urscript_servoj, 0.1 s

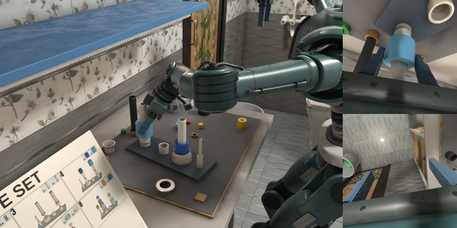R joints 138 70 -100 120 -57 111 -125, 309 -298 1191, 0 0 -100, 0 100 0, 110. L joints 92 54 -105 108 -127 71 -95, 539 284 943, 50 20 -84, -37 93 0, 58. Torso joints 413. Base. Camera 67 1016 1427, 40 -79 -46, -89 -45 -1
servoj([2.4074, 1.2182, -1.7485, 2.0902, -0.9984, 1.9445, -2.1846]) # right
rq_move(0) # right
servoj([1.6014, 0.9383, -1.8343, 1.8792, -2.2087, 1.2434, -1.6559]) # left
rq_move(120) # left
set_torso([0.413])
set_base([0.000, 0.000, 0.0000])

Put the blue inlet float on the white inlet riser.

servoj([1.6012, 0.9370, -1.8339, 1.8802, -2.2089, 1.2447, -1.6543]) # left
rq_move(99) # left
set_base([0.000, 0.000, 0.0001])
